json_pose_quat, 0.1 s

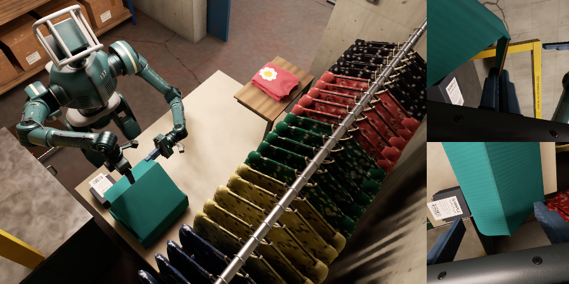R 569 -135 376, 10 1 -99, 99 9 10, 95. L 514 -1 255, 13 -99 -1, -39 -6 92, 2. Base. Camera 1206 -268 1501, -39 37 -84, 66 75 3
{"right": {"position": [0.569, -0.135, 0.376], "rotation": [0.033, 0.672, 0.739, 0.040], "gripper": 0.095}, "left": {"position": [0.514, -0.001, 0.255], "rotation": [0.680, 0.702, -0.098, 0.188], "gripper": 0.002}, "base": [0.000, 0.000, 0.000]}

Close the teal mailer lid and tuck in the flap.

{"left": {"position": [0.516, -0.001, 0.251], "rotation": [0.670, 0.693, -0.137, 0.227], "gripper": 0.000}}
